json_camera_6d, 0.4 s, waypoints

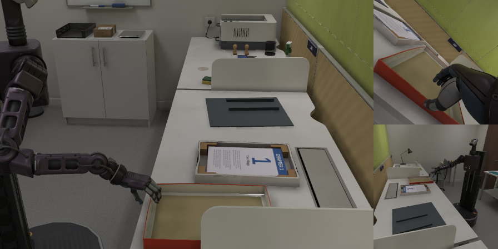R -119 235 1254, 32 86 39, 95 -28 -16, 44, tips 13 11 105, 18 68 106, 3 68 105, -10 68 102, -23 70 92. Base. Camera 812, -1 -91 -42
{"arm": {"position": [-0.119, 0.235, 1.254], "rotation": [0.034, -0.424, 0.905, 0.947, -0.276, -0.165], "gripper": 0.044, "thumb": [0.013, 0.011, 0.105], "index": [0.018, 0.068, 0.106], "middle": [0.003, 0.068, 0.105], "ring": [-0.010, 0.068, 0.102], "little": [-0.023, 0.070, 0.092]}, "base": [0.000, 0.000, 0.000]}

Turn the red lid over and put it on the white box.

{"arm": {"position": [-0.122, 0.242, 1.256], "rotation": [0.025, -0.421, 0.907, 0.949, -0.274, -0.154], "gripper": 0.044, "thumb": [0.013, 0.011, 0.105], "index": [0.018, 0.068, 0.106], "middle": [0.003, 0.068, 0.105], "ring": [-0.010, 0.068, 0.102], "little": [-0.024, 0.070, 0.092]}, "base": [0.000, 0.000, 0.000]}
